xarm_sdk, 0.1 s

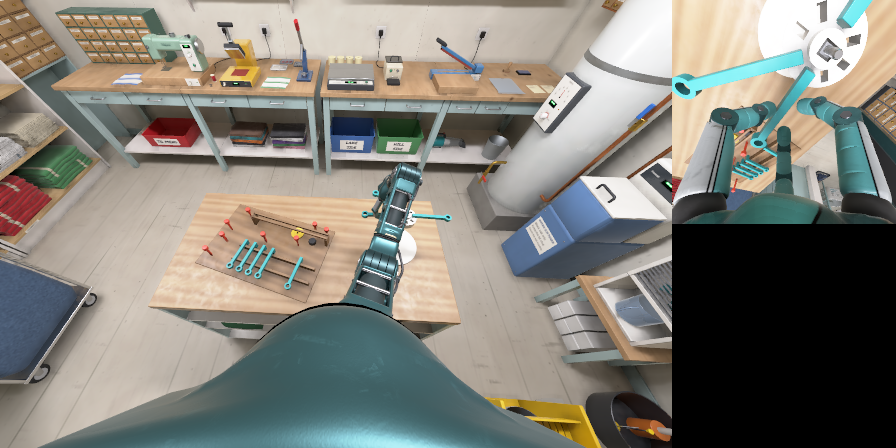R 618 -152 1032, -4 3 -100, -100 -1 4, 32, tips 0 -20 152, 23 13 153, -23 13 153. Base. Head 3 55. Camera 102 3 1682, 57 3 -82, 5 -100 0
arm.set_servo_cartesian([618.2, -152.0, 1032.1, 177.9, 1.8, -89.3])
arm.set_gripper_position(182)
arm.move_thumb(0.0, -19.6, 152.2)
arm.move_index(23.0, 13.3, 152.8)
arm.move_middle(-22.7, 13.1, 152.8)
base.move(0.0, 0.0, 0.0)
head.move(2.9, 54.8)

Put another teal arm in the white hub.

arm.set_servo_cartesian([605.3, -134.4, 1047.2, 177.9, 1.8, -86.8])
arm.set_gripper_position(177)
arm.move_thumb(0.0, -22.8, 151.9)
arm.move_index(21.2, 12.3, 152.3)
arm.move_middle(-20.7, 12.3, 152.7)
head.move(3.0, 54.8)
